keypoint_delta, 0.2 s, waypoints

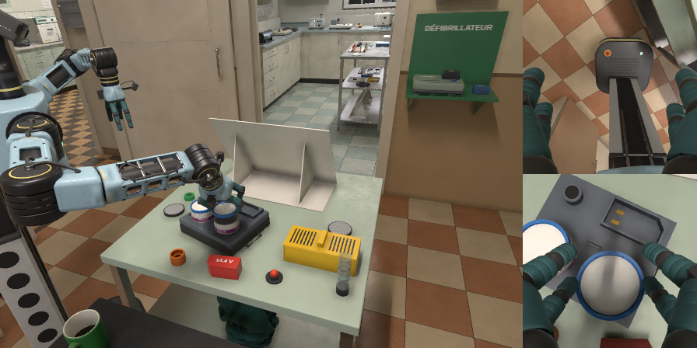R -126 501 788, 11 82 57, 98 0 -19, 57, tips 18 -37 131, 19 37 131, -19 40 131, -19 -39 131. L -535 384 1175, 0 100 0, 58 0 -82, 112, tips 19 66 131, 19 -66 131, -19 -66 131, -19 66 131. Base. Camera 632, -2 47 88, 100 5 0

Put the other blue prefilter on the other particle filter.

R501513501495499501504499499t500499500i500500500m500479497r500521497 L500500500500500500500500500 B500500500
